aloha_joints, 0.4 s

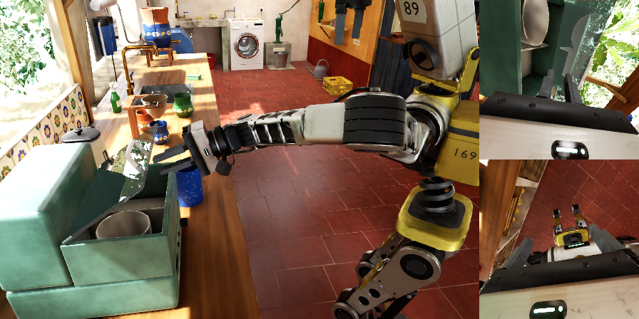R joints 160 -2 -108 61 -19 109 -115, 276 45 513, 0 0 -100, 0 -100 0, 110. L joints 6 118 -19 116 -150 56 14, 460 575 298, 67 67 -32, 22 23 95, 22. Torso joints 437. Camera -67 966 657, 54 -69 -48, -79 -61 -2
[0.103, 2.059, -0.330, 2.018, -2.619, 0.984, 0.250, 0.20, 2.795, -0.037, -1.879, 1.066, -0.338, 1.910, -2.011, 1.00, 0.437]

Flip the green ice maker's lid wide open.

[-0.100, 2.072, -0.119, 1.734, -2.563, 0.845, 0.145, 0.20, 2.794, -0.042, -1.879, 1.057, -0.338, 1.915, -2.013, 1.00, 0.436]
